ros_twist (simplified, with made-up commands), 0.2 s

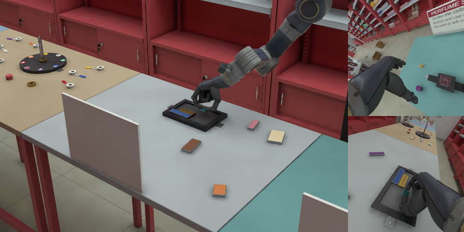R 404 -468 847, 36 -5 -93, -16 -99 0, 10, tips 18 30 107, 18 63 108, 7 45 62, -10 43 56, -22 42 51. L 539 329 1088, 3 0 -100, -81 -58 -2, 96, tips 15 12 123, 21 -106 124, 4 -106 125, -13 -107 122, -28 -104 102. Base. Camera 1800 213 1695, -76 -43 -49, -49 87 -2

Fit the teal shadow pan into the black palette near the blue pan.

right_twist: {linear: {x: -0.003, y: 0.004, z: -0.018}, angular: {x: 0.04, y: -0.01, z: 0.13}}
right_gripper: {position: 0.000}
right_thumb: {thumb_x: -0.009, thumb_y: 0.001, thumb_z: -0.003}
right_index: {index_x: 0.000, index_y: 0.000, index_z: 0.000}
right_middle: {middle_x: 0.000, middle_y: 0.000, middle_z: 0.000}
right_ring: {ring_x: 0.000, ring_y: 0.000, ring_z: 0.000}
right_little: {little_x: 0.000, little_y: 0.000, little_z: 0.000}
left_twist: {linear: {x: 0.000, y: 0.000, z: 0.000}, angular: {x: 0.00, y: 0.00, z: 0.00}}
left_gripper: {position: 0.096}
left_thumb: {thumb_x: 0.000, thumb_y: 0.000, thumb_z: 0.000}
left_index: {index_x: 0.000, index_y: 0.000, index_z: 0.000}
left_middle: {middle_x: 0.000, middle_y: 0.000, middle_z: 0.000}
left_ring: {ring_x: 0.000, ring_y: 0.000, ring_z: 0.000}
left_little: {little_x: 0.000, little_y: 0.000, little_z: 0.000}
cmd_vel: {linear: {x: 0.000, y: 0.000}, angular: {z: 0.00}}
